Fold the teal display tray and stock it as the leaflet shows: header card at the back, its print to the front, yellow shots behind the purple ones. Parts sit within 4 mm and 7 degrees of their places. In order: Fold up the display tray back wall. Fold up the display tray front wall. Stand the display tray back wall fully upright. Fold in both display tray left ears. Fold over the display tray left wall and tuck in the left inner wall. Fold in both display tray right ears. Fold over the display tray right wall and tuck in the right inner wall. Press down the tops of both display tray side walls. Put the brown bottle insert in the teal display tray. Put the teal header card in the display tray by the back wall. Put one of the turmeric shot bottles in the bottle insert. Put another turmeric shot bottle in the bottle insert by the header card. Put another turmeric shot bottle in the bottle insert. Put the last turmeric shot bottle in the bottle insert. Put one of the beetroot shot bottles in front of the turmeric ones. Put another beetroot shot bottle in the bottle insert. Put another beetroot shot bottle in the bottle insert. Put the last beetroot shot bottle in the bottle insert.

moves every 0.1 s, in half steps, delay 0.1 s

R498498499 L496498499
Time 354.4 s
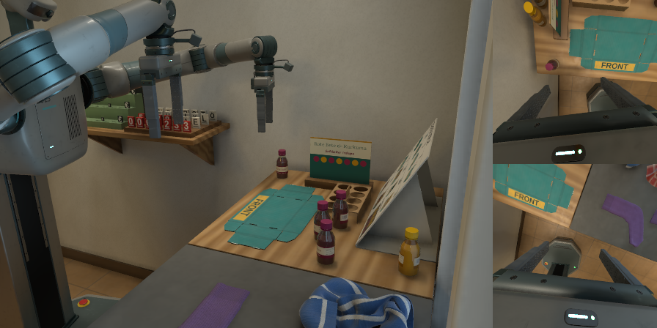C519 R450558494500600500477500403128e413512421 L514585604500600500477500403128e454529664

L491484474
L481464434
L475446397
L470436379
L468434374e535458414
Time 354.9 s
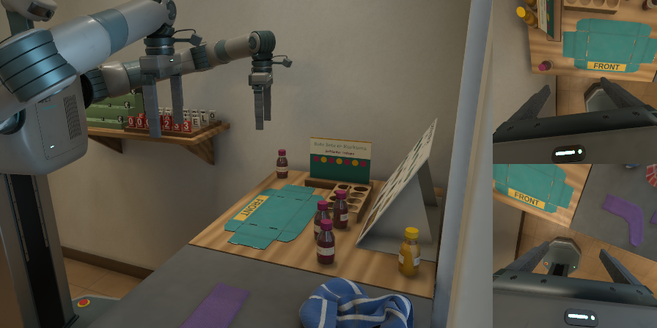C519 R451558495500600500477500403128e413512421 L511580594500600500477500403128e456527660

L466434374e533454407
L466432374e530456403
L468434374e527458398
L468434374e522456396
L468434374
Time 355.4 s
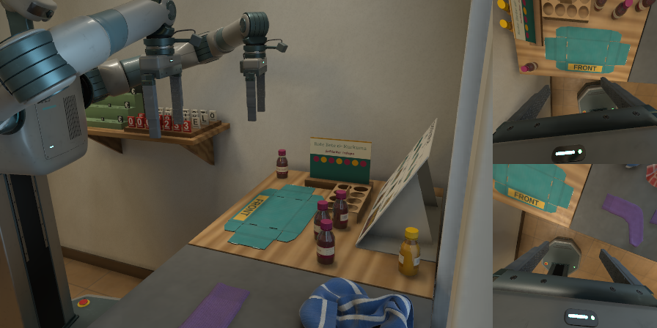C519 R451558494500600500477500403128e413512421 L505566568500600500477500403128e462518641

L468434374
L466434374
L466434374e496442382
L468434374e487434380
L472446400e485446402
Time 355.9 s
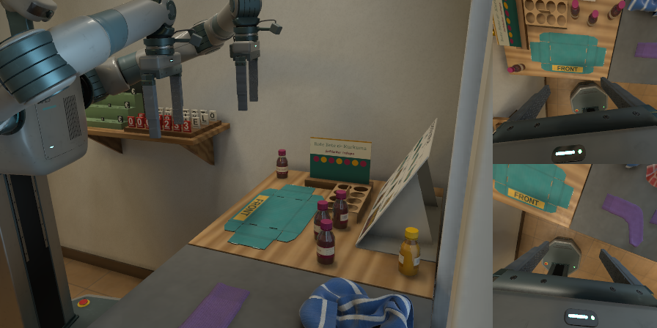C519 R451558494500600500477500403128e413512421 L499553541499600500477500403128e465508619

L482466439
hold
hold
hold
R498498501
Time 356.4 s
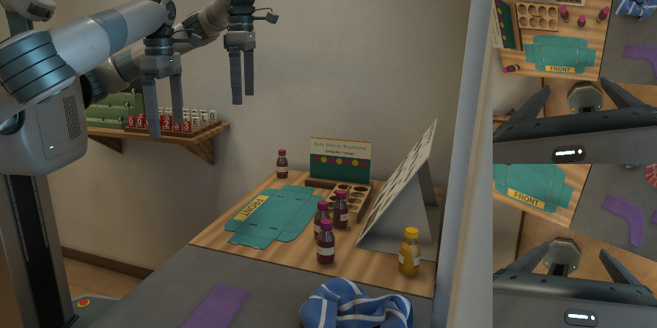C519 R451558494500600500477500403128e413512421 L496548531500600500477500403128e462501606

hold
hold
L496498501
L495498503
hold
hold
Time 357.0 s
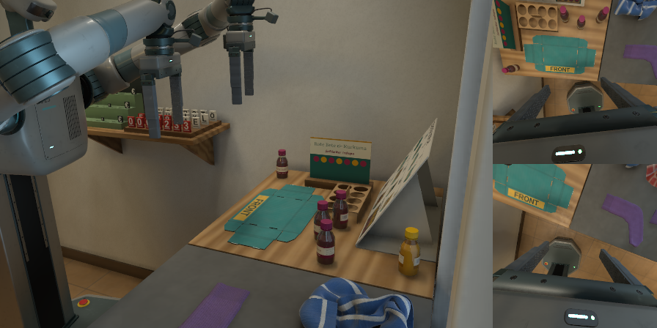C519 R450558494500600500477500403128e413512421 L496548531500600500477500403128e462501607

hold
hold
R498496501 L498494501
R498486501e502490501 L498484501e502490494
R498470501e502474501 L498470501e502474494
R498454501e502458501 L498454501e502460494
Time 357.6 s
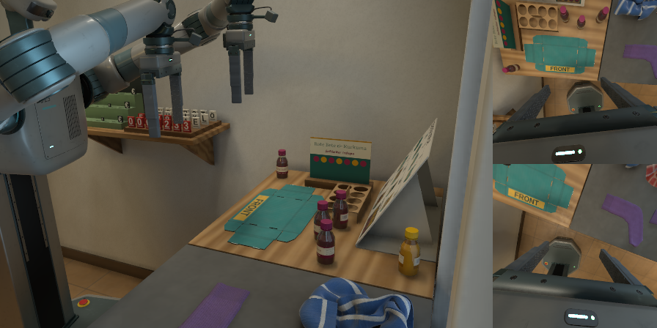C519 R450557494500600500477500403128e413512421 L496546531500600500477500403128e462500607

R498440501e501450502 L498440501e500450494
R498434501e501446502 L498434501e500446492
R498436501e503446503 L498436501e500446492
R498442501e504448501 L498442501e502448494
R498442501e502448501 L498442501e502448494
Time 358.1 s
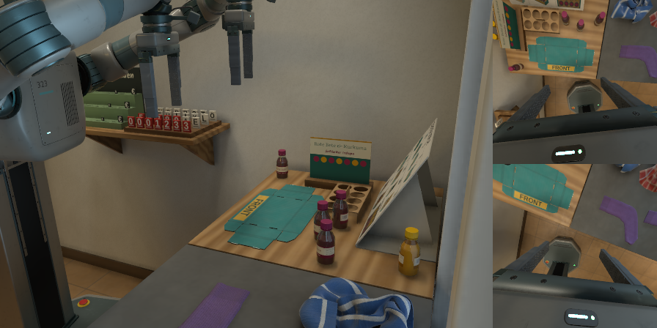C519 R450545494500600500477500403128e413501421 L496534531500600500477500403128e462489606

R498442501e502448501 L498442501e502448494
R498442501e502448501 L498442501e502448494
R498444501e502448501 L498444501e501448496
R498444501e502448501 L498444501e501448496
R498444501e502448501 L497446503e501450496
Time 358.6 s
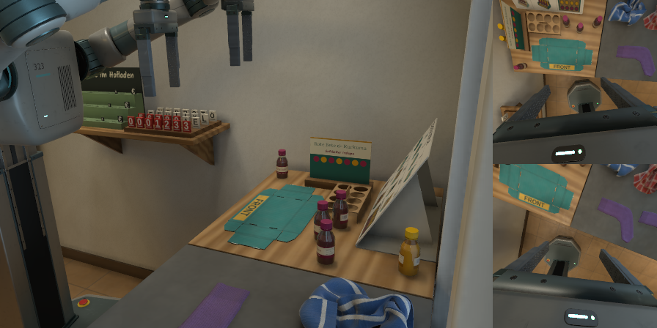C519 R450534494500600500477500403128e413490421 L496523531500600500477500403128e462478606

R499446502e504452501 L497446503e501452496
R499448502e504452501 L498448501e502454494
R498450501e504454501 L498450501e504454495
R498460501e502458499 L498460501e505458497
R498472501 L498474501e505472497
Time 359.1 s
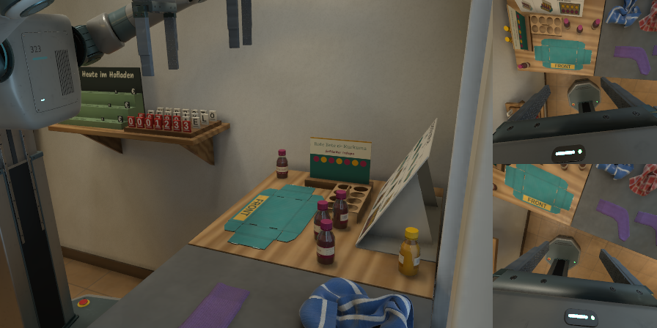C519 R450523494500600500477500403128e413479421 L496512531500600500477500403128e462467606

hold
hold
R498498501
L498496501
hold
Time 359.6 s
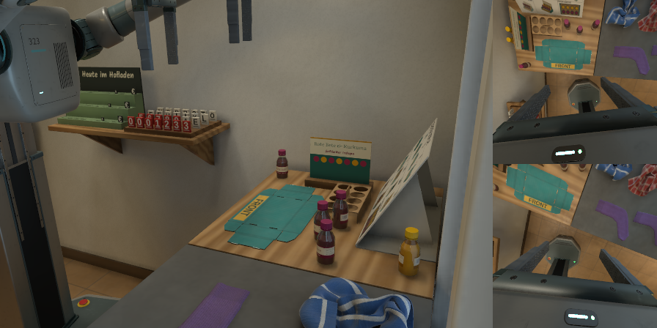C519 R451521494500600500477500403128e413475421 L496510531500600500477500403128e463463607

hold
B501500501
B504499508
B510499521
B518498536
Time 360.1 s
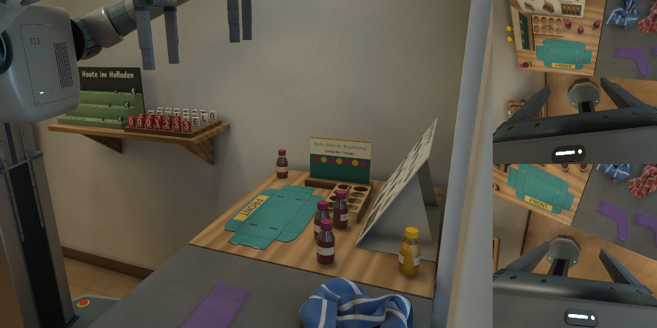C519 R452521495500600500479500402128e415475422 L497510533500600500479500402128e463463608

B525497548
B530497558
B534497565
B536497570
B537497573
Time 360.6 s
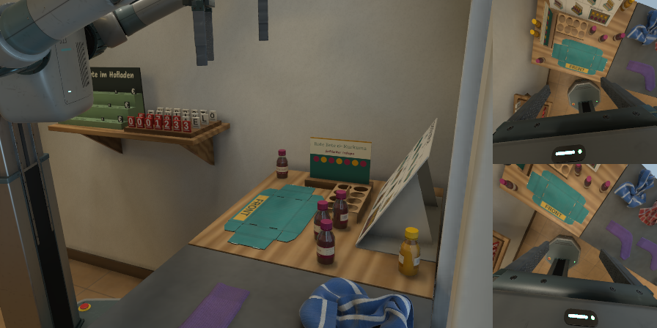C519 R477521517500600500499500400128e451475435 L513510563500600500500500400128e463463627

B536497572
B534497568
B530498561
B526498552
B521498541
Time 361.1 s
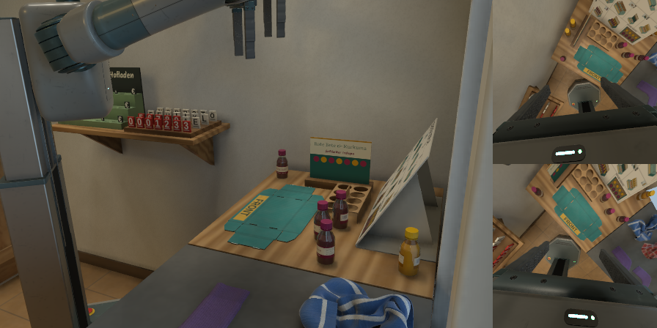C519 R499521550499600500525500403128e496474465 L522510604500600500525500403128e458463654

B514498528
B506499513
hold
hold
hold
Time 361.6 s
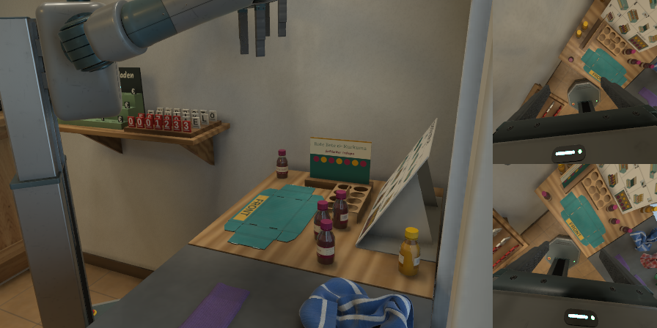C519 R503521560500600500531500405128e509474478 L522510615500600500532500405128e454463663

hold
hold
hold
hold
hold
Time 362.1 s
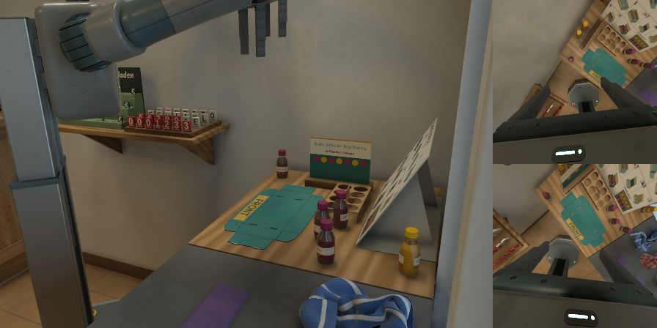C519 R503521560500600500531500405128e509475478 L523510615500600500532500405128e454463662

R512538489500524500500e495498480
R529580479498548499500e498514470
R542612468498568499500e501534459
R545622465498576499500e505552460 L500500500
R543624465498580499500e507560462
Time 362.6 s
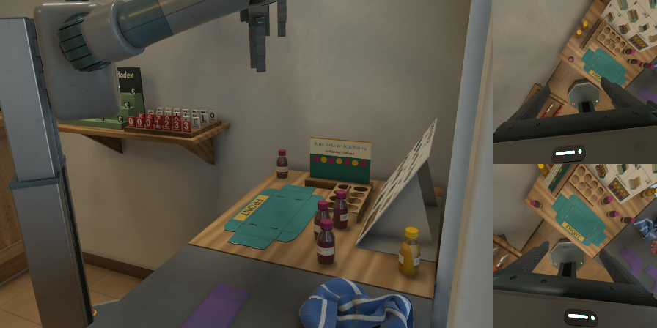C519 R508534557500600499505499400128e509476474 L522510615500600500532500405128e454463662

R541624466498580499491e507564469
R541622466498582499500e506564473
R541622466498582499482e504564472 L495504496500504500500
R539624465498582501500 L492536479506522502500
R539626465498582501483 L489574459512542503500
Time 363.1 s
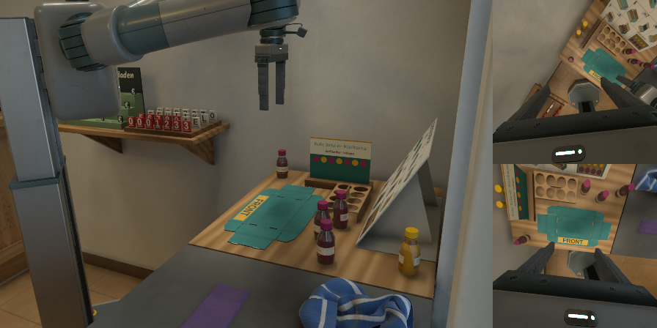C519 R517560549498600498449497414101e510488467 L522511615500600500530500405128e454463662

R537626465498582501500 L487602442516558503500
R538626463500582500482 L487614436516566501500e537548471
R535624464500582500500 L485616435517568499500
R535624464500582500500 L485614435517568499500
R534624468499582502500 L485614435516568496500
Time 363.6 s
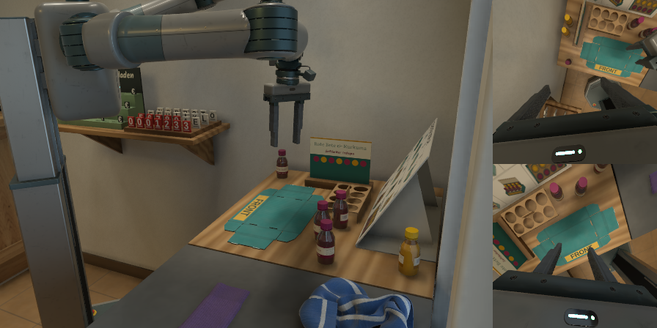C519 R526587542495600498410495457066e510503462 L521532603501599512489512401128e460471658

R534628468499582502500e495568494 L488614434516566494470
R532628470499582502500 L490616435515566492500
R529628471500582500500 L490616433515568492460
R527628472500580500500 L491614431513568489469e528552460
R524622476500576500500 L491614431512568489460
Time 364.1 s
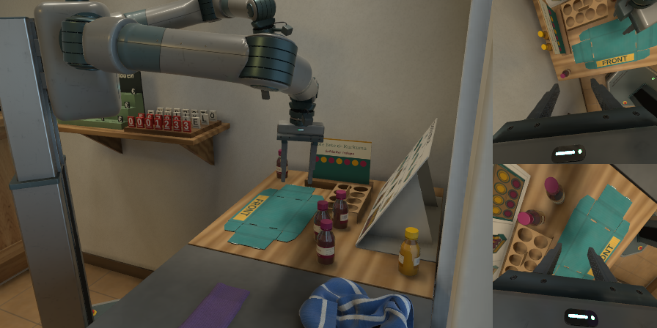C519 R533613535493600501401493515066e508517459 L519556589513597520445524420068e467482651

R515586484500554500500 L491614429512568487470
R507546491 L491614429510568486469
L492614427508568486500
L492612427506566485492
L491614424505568483500e516568467
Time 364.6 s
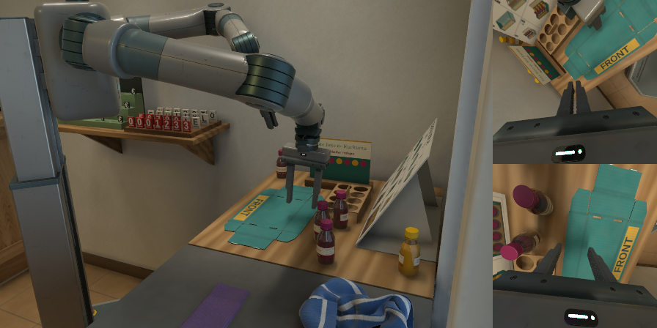C519 R536628533493600503410492543066e507527459 L518581574532593517417536457000e473494642

L491614424503568482500
L489614422501568482500
L489614422501568482500
L487612421499568481500
L487612421497568482500
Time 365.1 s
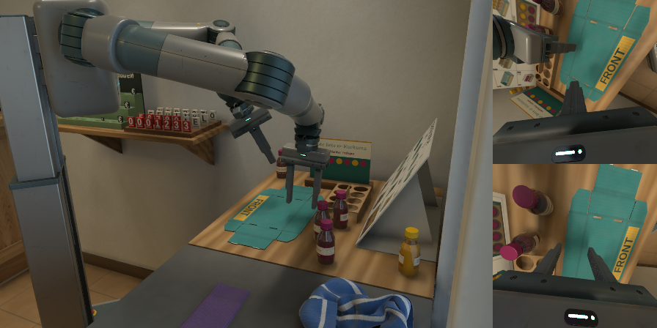C519 R536628533493600503410493543066e507526460 L517605558547588500412547501000e475509636

L485612421495568482500e496586484
L487606423494564484500
L488576447495546488500
L493538473
hold
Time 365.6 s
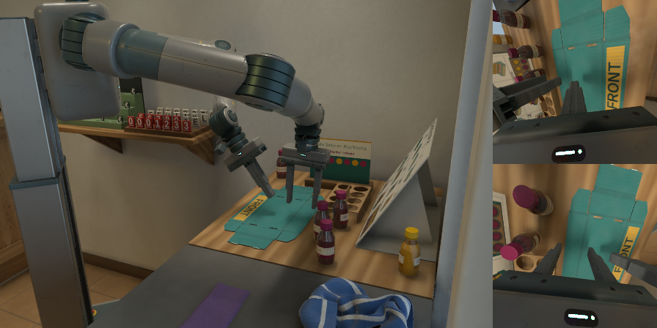C519 R536628533493600503410493543066e507527459 L515626543552582477425557535000e474525632

L496502499
hold
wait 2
L499498502
R495496503 L501498504
hold
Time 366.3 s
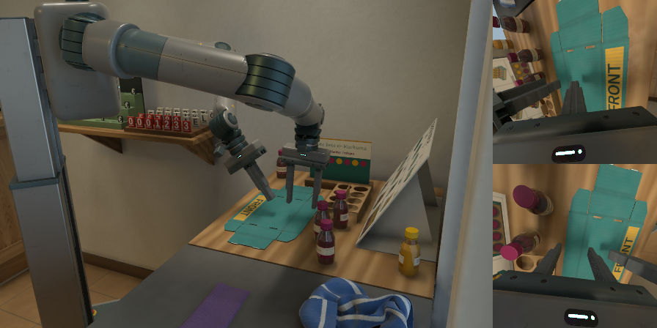C519 R536628533493600503410493543066e507527459 L515627543552582475426557536000e474527632

hold
hold
hold
R499526504 L499530502
R500552506500502500500 L503558505
R500552506 L501558504
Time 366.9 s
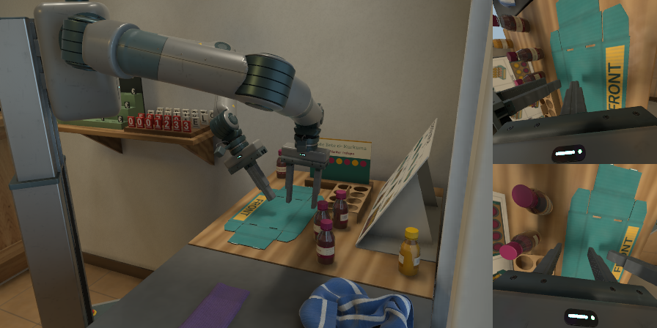C519 R536628533493600503410493543066e507527460 L515627543552582475426557536000e474528632

hold
hold
hold
hold
hold
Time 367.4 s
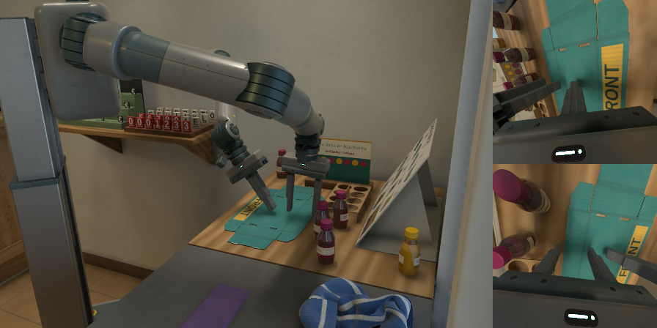C519 R536635534493600503411492544066e507531462 L516635543552582475426557536000e472534631

R499514502 L499510502
R498528501 L499522502
R498532501 L500526500
R496524501 L500522500
R486512506 L500514500
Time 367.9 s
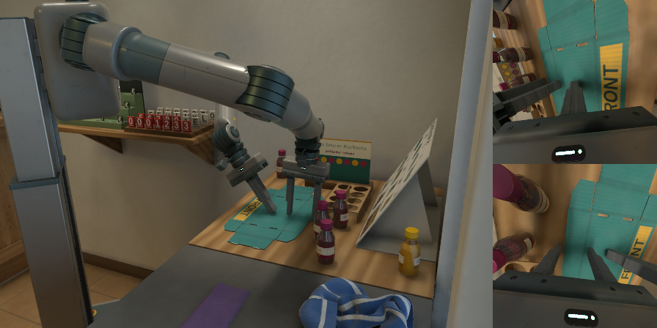C519 R536639534493600503411492544066e507533463 L516638544552582475426557536000e472536631

R476504512e502500507
R474498511 L501512498
R483490510
R495490503
R505494497
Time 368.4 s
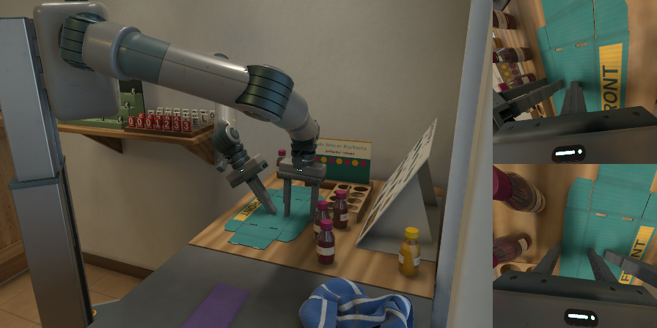C519 R534639534495600503410494544068e507533463 L516638544552582475426557536000e472537631

R507504496
R507510498
R493508504
R480504511
R478498510
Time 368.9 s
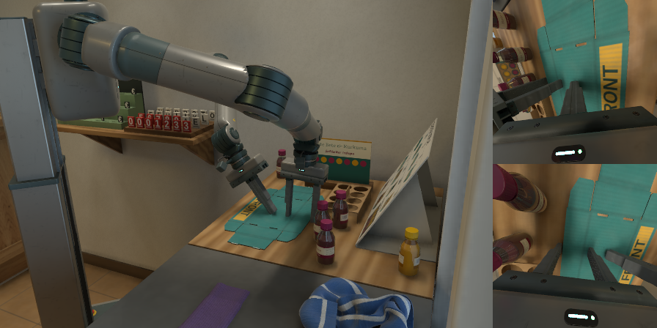C519 R535639534494600503411493544066e507533463 L516638544552582475426558536000e472537631

R481488509
R483480508
R483474508
R483474510502500507500
R481472509505500512500
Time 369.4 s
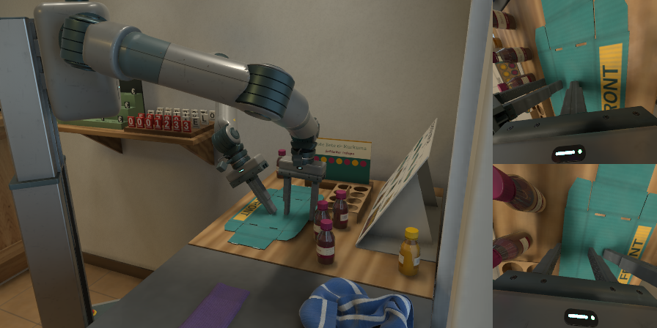C519 R534637534495600503410494544068e507532463 L516638544552582475426557536000e472536631

R481470509510500522500
R480466511517498534500 L502512499
R476464512521498542500
R473462515523500544500
R468466516520500539500
